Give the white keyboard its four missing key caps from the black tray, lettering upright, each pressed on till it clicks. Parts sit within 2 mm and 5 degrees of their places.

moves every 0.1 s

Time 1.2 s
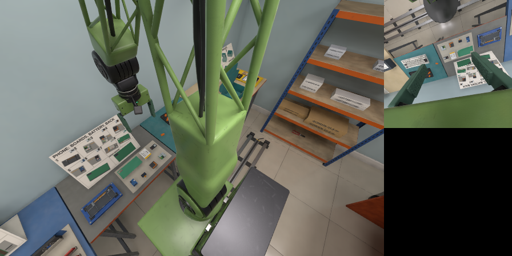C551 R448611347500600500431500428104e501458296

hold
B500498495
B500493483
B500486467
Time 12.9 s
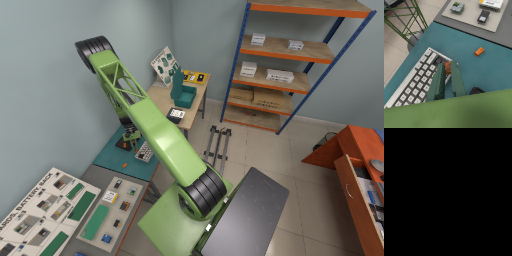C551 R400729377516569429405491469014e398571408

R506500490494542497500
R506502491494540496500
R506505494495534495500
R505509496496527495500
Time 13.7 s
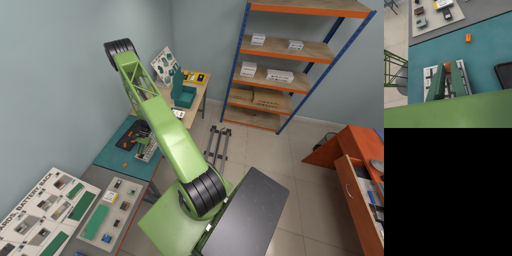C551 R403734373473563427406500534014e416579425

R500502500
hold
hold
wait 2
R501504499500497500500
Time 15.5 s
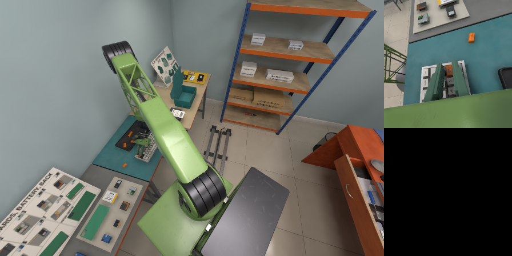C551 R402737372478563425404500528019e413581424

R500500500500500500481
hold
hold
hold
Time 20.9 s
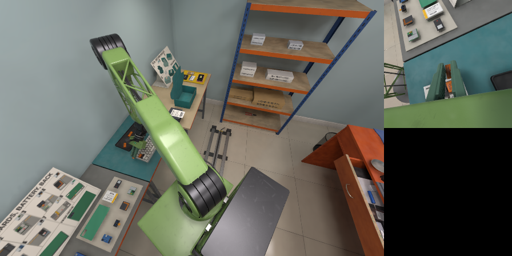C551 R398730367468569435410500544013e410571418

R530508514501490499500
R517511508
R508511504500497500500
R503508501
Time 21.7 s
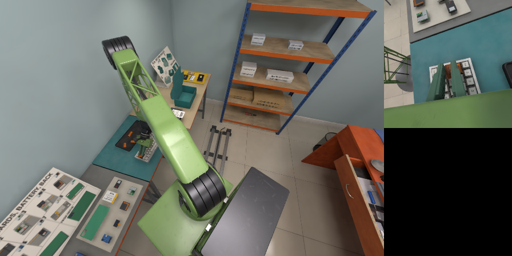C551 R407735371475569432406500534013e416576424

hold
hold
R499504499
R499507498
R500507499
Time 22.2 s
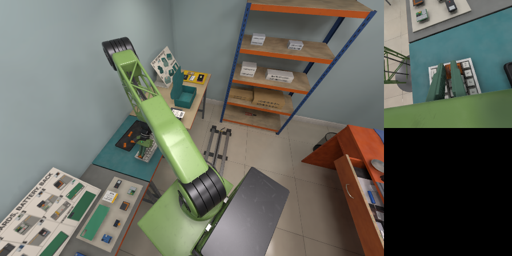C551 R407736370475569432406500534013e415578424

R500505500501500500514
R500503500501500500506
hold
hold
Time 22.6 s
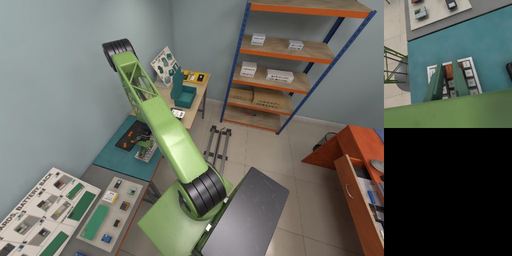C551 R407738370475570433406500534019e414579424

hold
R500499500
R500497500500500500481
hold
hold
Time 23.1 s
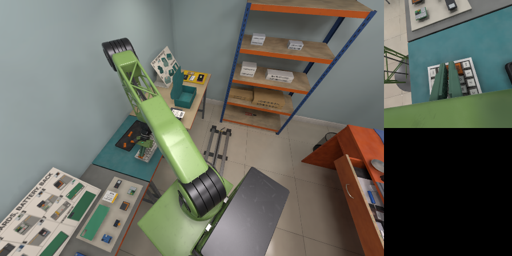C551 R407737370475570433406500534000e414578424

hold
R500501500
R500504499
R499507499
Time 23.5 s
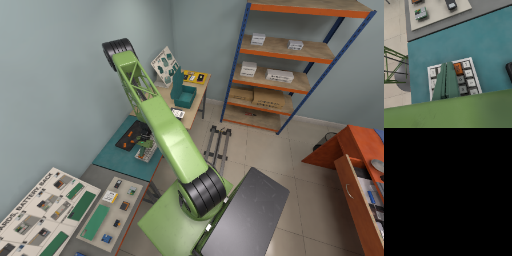C551 R407738370475570433406500534000e414579424

R499507500
R500506500
R500506500
hold
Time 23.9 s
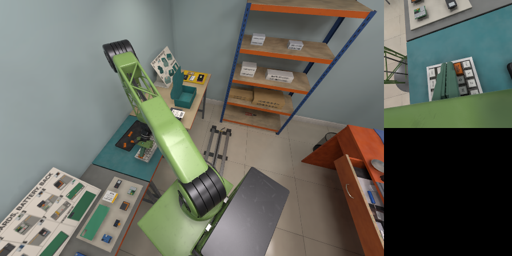C551 R406739370475569432406499534000e414580425

R500506500500500499500
hold
hold
R500502500
R499498501501501500500
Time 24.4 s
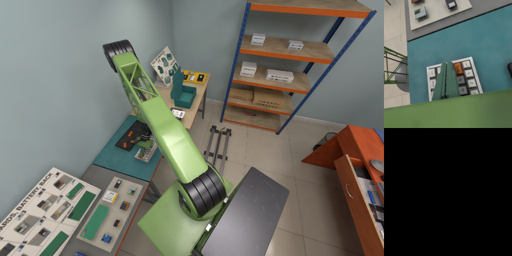C551 R406739370475569432406500534000e414580425

R496490505500506500500
R491482510499512499536
R482480520498523499500
R473482529497533499500
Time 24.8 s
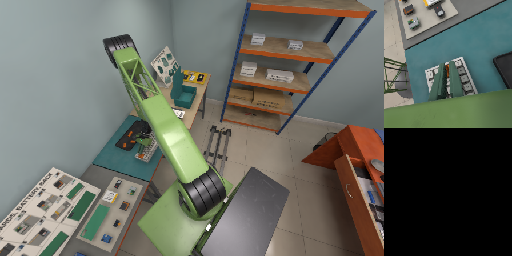C551 R402732375464569437414502552015e418574425

R471488536497537499500
R470493539498538499500
R470498540499538500500
R471500541501537500500
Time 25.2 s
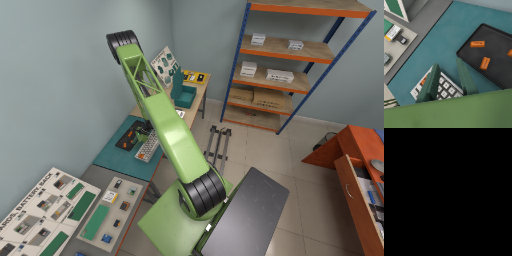C551 R389729391437568463455506589036e422571426

R473503540502535500500
R475506538503531501500
R481511532504525501500
R486514524504519500500
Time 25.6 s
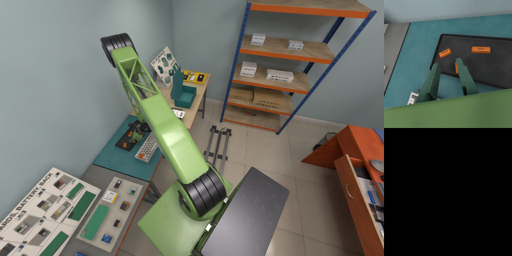C551 R379731407427568496498503600036e415573423

R491514514503512500500
R496513507502506500500
R499510503
R499506501
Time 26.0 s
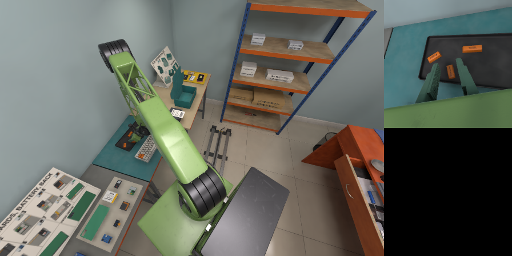C551 R376737411427569506509500600036e411579422

hold
hold
hold
hold
R499506500500501501489
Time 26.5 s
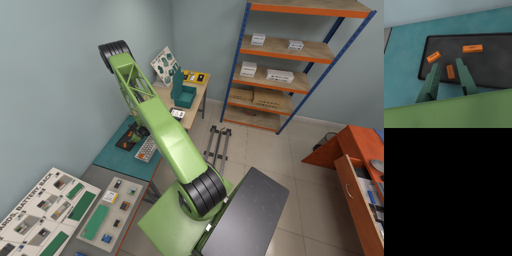C551 R376737411427568507509500600036e411580422

R498511499
R499513499
R499511500
R500509500
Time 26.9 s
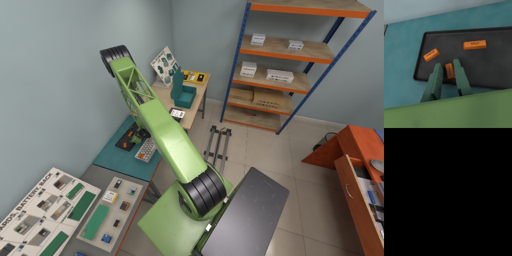C551 R375742410427568507510500600025e409585423

R499506500
R500502500
hold
R500501500500500500484
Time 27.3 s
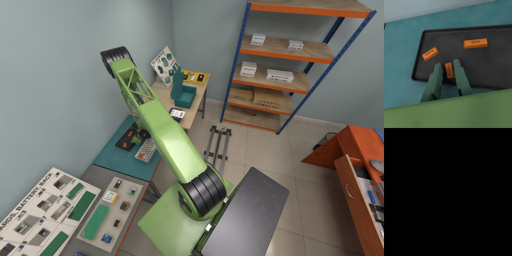C551 R375744410427568507510500600025e409587423

hold
R500500500
hold
hold
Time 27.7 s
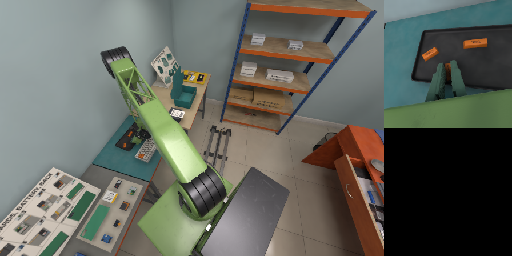C551 R375744410427568507510500600014e409587423

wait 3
R500496500
R500491500500499500500
R502485501502496498500
R504481501504492497500
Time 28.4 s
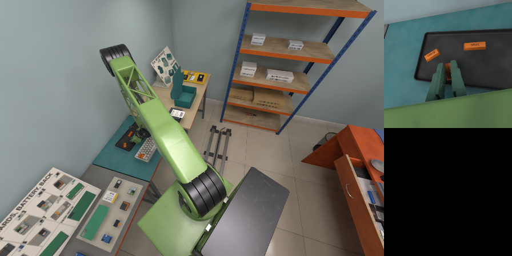C551 R376740410427568506507498600014e410583422

R507479502509484494500
R511480504513476491500
R514484505516471489500
R516489506517468489500
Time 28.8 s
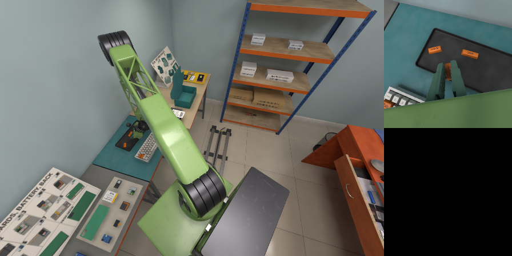C551 R380732412435576497474481595014e416568421

R515495506518466489500
R516500506518465488500
R516502506518465488500
R516502508517464488500
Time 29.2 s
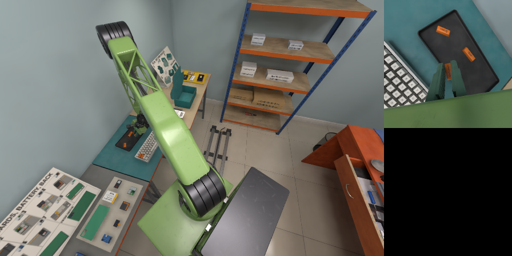C551 R387731415452587490428467561014e419560419

R516502508516462488500
R516502508516462488500
R517502508515461487500
R517502509515461486500
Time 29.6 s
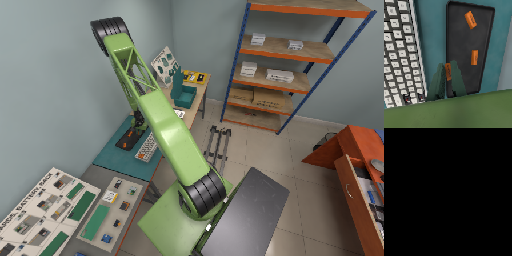C551 R394732418474596491403474503014e417556415

R516502510514462487500
R516501509512463487500
R517500509511462485500
R516500510511461484500
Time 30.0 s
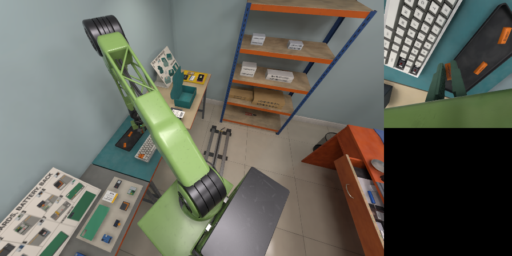C551 R402732423496600501416497446014e413554411

R515500510509461484500
R515500511508463484500
R516500511507463483500
R515499511507461481500
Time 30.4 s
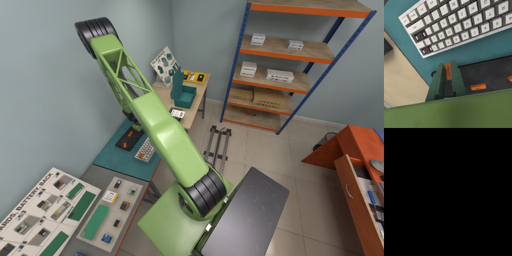C551 R408732428515598517462521410014e408555407

R515499511507461480500
R515499511506462479500
R514499511505462479500
R513498512504462478500
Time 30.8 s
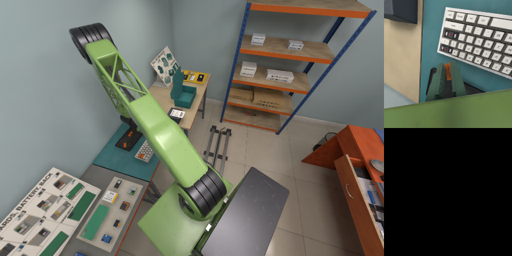C551 R414731433527589538525531408014e402559405

R513498512504464477500
R513498511504465477500
R511499510503467478500
R510500509503469479500
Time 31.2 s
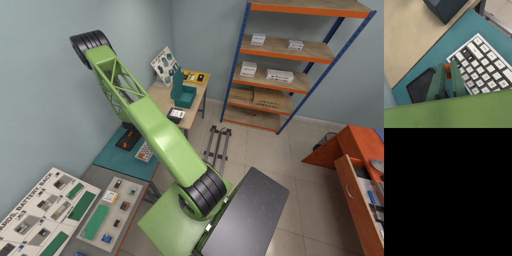C551 R420730439529577557576517438014e399565405

R508504508503475483500
R507508506502482487500
R505509504501489491500
R502510502501494495500
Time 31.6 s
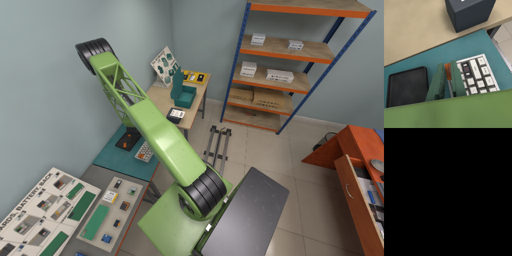C551 R422732442526569568593501463014e397574408

R500508501
R500506500
hold
hold
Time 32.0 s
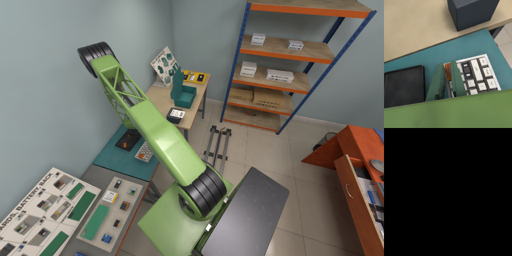C551 R422735442526568569594500465014e396577409

hold
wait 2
R501504500500499500500
R501507499
R501508500
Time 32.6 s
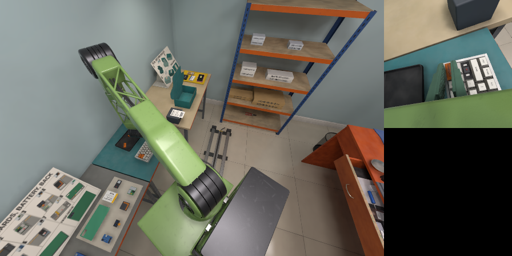C551 R423736442525568569594500466014e396579409

R500505500500500500515
R500503500500500500505
hold
hold
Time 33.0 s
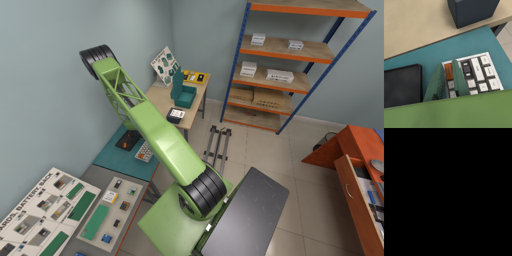C551 R423738442525568569594500466019e396580410

hold
R500499500
R500497500500500500481
hold
hold
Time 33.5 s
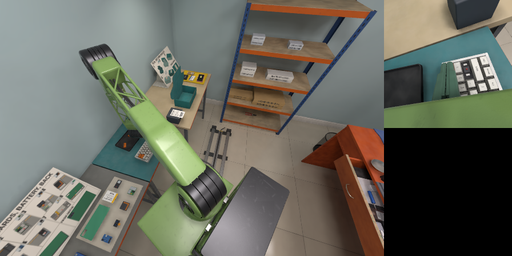C551 R423737442525568569594500466000e396579410

hold
hold
R501504501
R501507501
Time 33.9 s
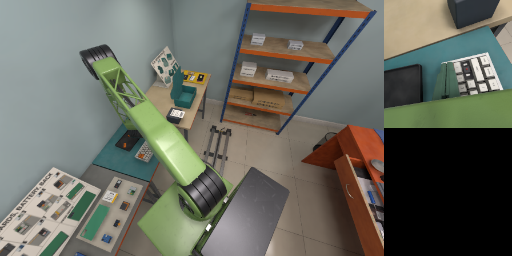C551 R423738442525568569594500466000e396580410

R500507500
R500506500
R500506500
hold
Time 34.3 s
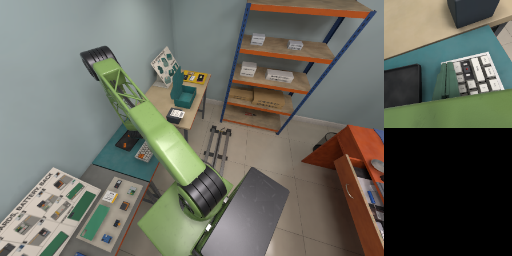C551 R423739442525567569594500466000e396581410

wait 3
R500502500
R499498499499499501500
R493490496499497500500
R484482491499495500536
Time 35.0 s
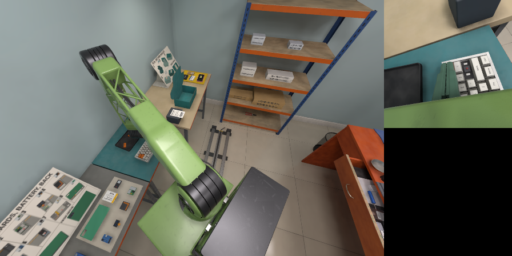C551 R422737441524568569595500468000e396579409

R468480481499491500500
R455482473499486499500
R446488467499483499500
R442494466500483499500
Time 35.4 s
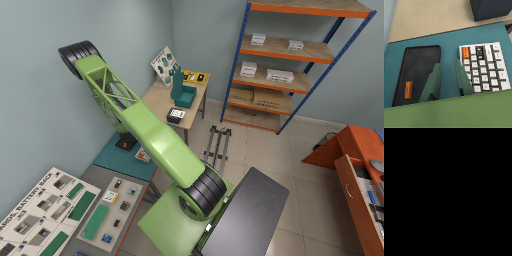C551 R404729430511569571599499486035e386571395

R441499465500483500500
R441501464500483501500
R445503466500483501500
R449506469501485501500
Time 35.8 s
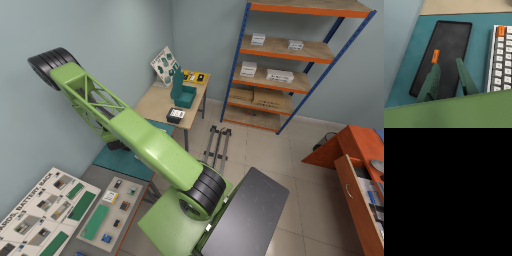C551 R379729415493569572599499511036e372571377

R459511476501488501500
R471513483500492501500
R484513491500495501500
R493512495
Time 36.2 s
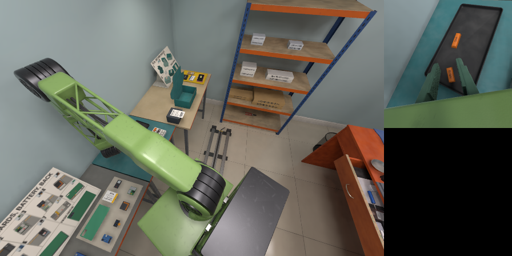C551 R366734407483568571597499524036e365577368

R497509498
R499505500
R500502500
hold
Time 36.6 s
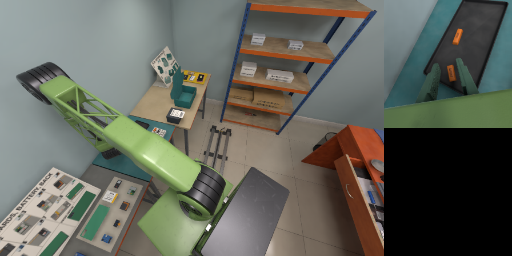C551 R365737406482568571597500525036e364579368

hold
hold
R501505500500499500489
R501511500
R501513500
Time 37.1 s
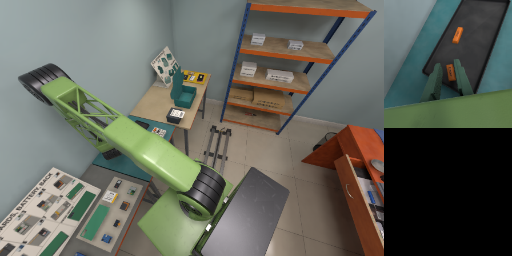C551 R365739406481568571597500526025e363582369

R500512499499500500500
R500508500
R500506500500500500484
R500503500
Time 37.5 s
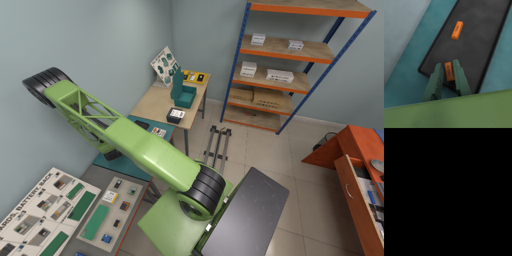C551 R365743406482568571597500525018e362586369

hold
hold
R500500500
R500496500
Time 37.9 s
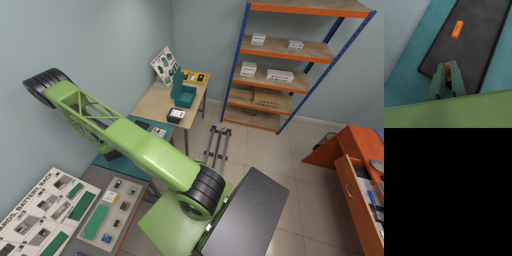C551 R365743406482568571597500526013e362586369

R500491500499500501500
R501485500497503503500
R503481500494508505500
R506479499489515510500
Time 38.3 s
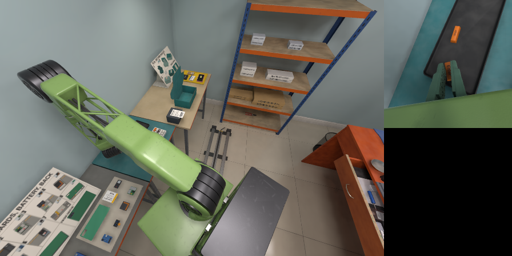C551 R366737406483572567598507517013e365578369

R508480498484522514500
R509484498481528516500
R509489497480531516500
R509495497480533515500
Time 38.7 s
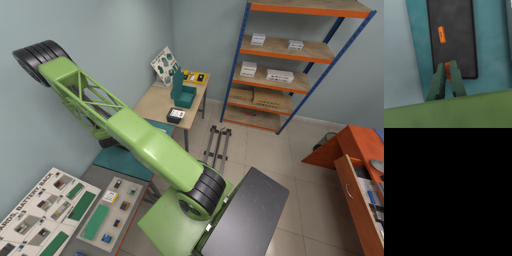C551 R370730405490585552591529471013e374562373

R510499498480534514500
R510501497480535512500
R510501497481535511500
R509501496481536509500
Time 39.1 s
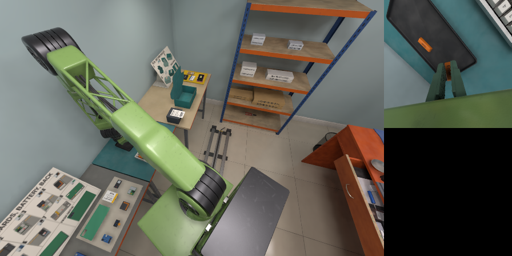C551 R374731403495595530557527422013e382555380

R509502496481536507500
R508501497482535506500
R508500497483534504500
R506499497486528502500
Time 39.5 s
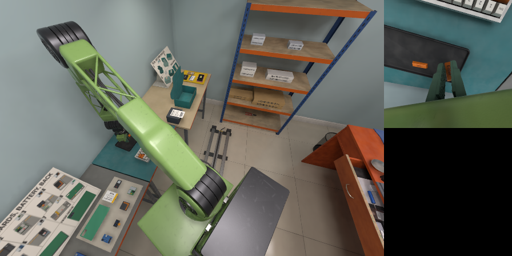C551 R378731402497600506508507401013e390553388

R504500498489521501500
R504500498490518500500
R504499499491518499500
R505499498490520498500
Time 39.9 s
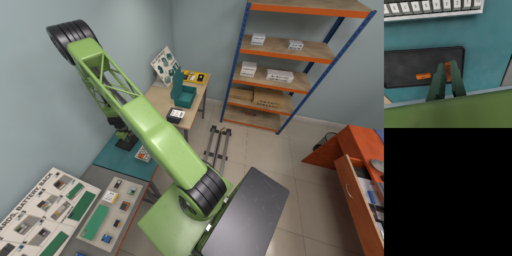C551 R380730401498600493479492402013e394553393

R506499497487524497500
R506499497486527496500
R506499497484530494500
R508498496482533492500
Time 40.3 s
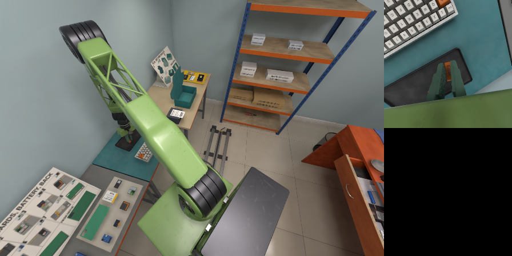C551 R382730400498596472440476424013e399555400

R508497497481534490500
R508497496480533488500
R508497496480532486500
R508496497480530484500
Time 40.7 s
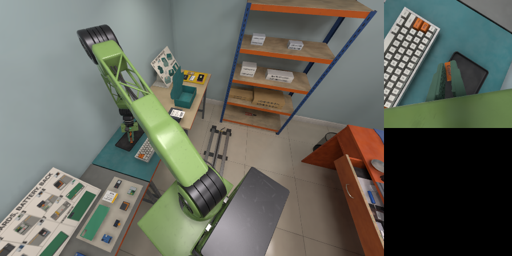C551 R386728398496585447408477470013e406561409

R507496497480527484500
R506496497482523484500
R505497498486518486500
R504498498489512490500
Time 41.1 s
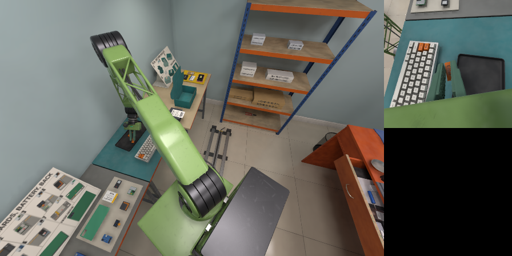C551 R388726397494571430400496504013e410569417

R502499499493507494500
R501500500497504497500
hold
hold
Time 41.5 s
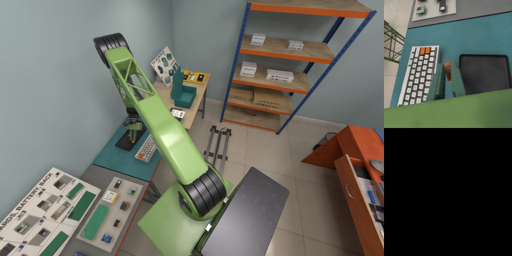C551 R389726397493568427400500509013e411571419

hold
B500500496
B500500482
B500500464
B500500448
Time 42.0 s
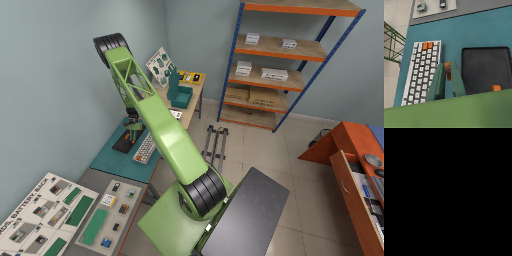C551 R389726397493569428400500509013e411571419

B500500440
B500501440
B500501446
B500500459
